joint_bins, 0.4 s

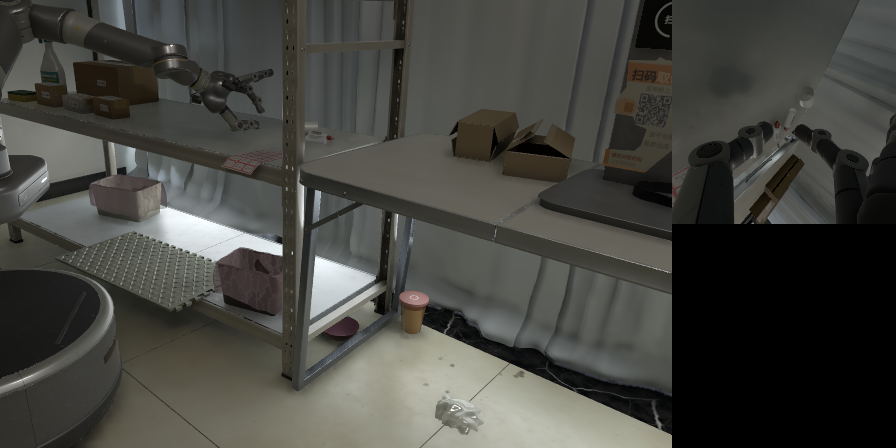R joints -95 59 -87 117 -46 -50 92, 658 353 672, 76 37 -54, 27 57 77, 26, tips 0 -26 176, 30 124 157, 0 24 178, -30 124 157. Torso joints 327. Camera 614 -1237 957, 17 92 -36, 99 -16 3

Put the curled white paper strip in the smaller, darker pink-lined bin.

157 135 154 74 113 161 180 44 128 128 128 128 128 128 128 128 128 128 128 128 129
